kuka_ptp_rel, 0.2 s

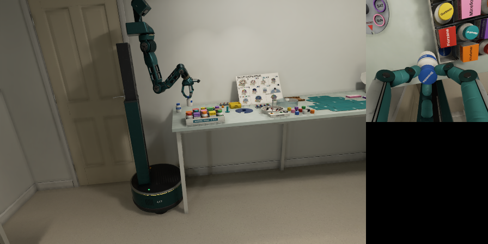R joints 35 4 127 43 -112 128, 363 -113 1037, 1 1 -100, -76 -65 -1, 28, tips 0 -21 152, 21 12 152, -18 11 152. Torso joints 824. Base. Camera 73 -1851 1396, 12 94 -31, 98 -15 -9

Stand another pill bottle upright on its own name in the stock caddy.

PTP_REL {A1 6.73, A2 0.54, A3 -1.92, A4 -0.69, A5 1.20, A6 -0.74}
GRIP(12.6)
